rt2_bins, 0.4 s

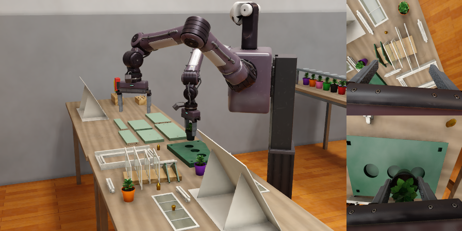R 344 -118 118, 0 0 -100, 70 -71 0, 54. L 502 299 333, 0 0 -100, 100 0 0, 110. Base. Camera -28 1832 732, 22 -94 -26, -97 -23 -1

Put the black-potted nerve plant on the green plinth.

0 137 104 122 128 128 107 134 129 128 128 128 128 128 0 128 128 128
